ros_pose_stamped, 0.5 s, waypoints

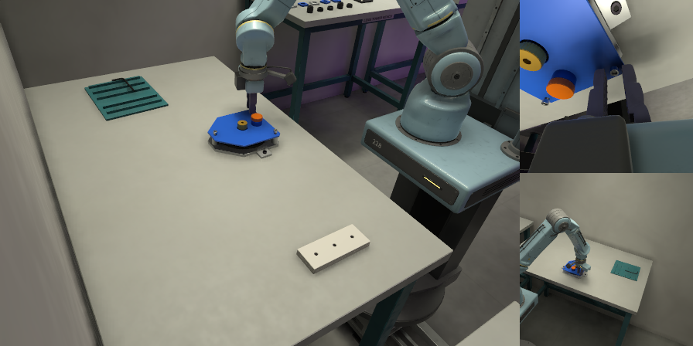R 454 -249 50, -1 0 -100, -30 -95 0, 17. Base. Camera 924 502 543, -44 -65 -62, -85 52 6
pose: {position: {x: 0.4543, y: -0.2486, z: 0.0497}, orientation: {x: -0.988, y: 0.154, z: 0.007, w: 0.000}}
gripper: {position: 0.0171}
base: {forward: 0.0000, left: 0.0000, turn_left: 0.000}

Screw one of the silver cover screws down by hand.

pose: {position: {x: 0.4456, y: -0.2514, z: 0.0497}, orientation: {x: -0.907, y: -0.422, z: 0.004, w: -0.001}}
base: {forward: 0.0000, left: 0.0001, turn_left: 0.000}
